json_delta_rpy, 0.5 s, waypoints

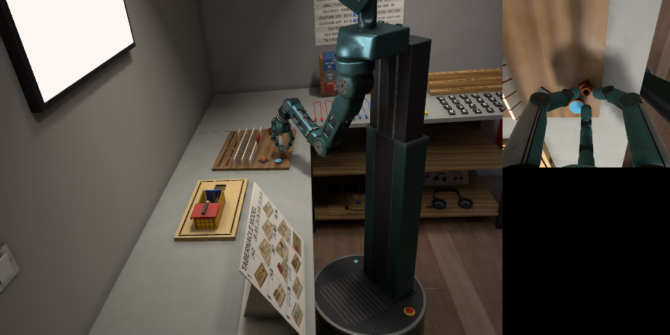R 150 -467 70, 0 0 -100, -43 90 0, 25, tips 0 -21 152, 18 10 152, -18 10 152. Base. Camera 957 1171 992, -31 -82 -48, -90 41 -11

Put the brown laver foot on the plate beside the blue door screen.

{"arm": {"position": {"x": -0.4, "y": 0.5, "z": -25.0}, "rotation": {"roll": -0.4, "pitch": 0.2, "yaw": 0.0}, "index": {"index_x": 0.4, "index_y": -0.1, "index_z": 0.1}, "middle": {"middle_x": -0.3, "middle_y": 0.0, "middle_z": 0.1}}, "base": {"forward": 0.1, "left": 0.0, "turn_left": 0.0}}
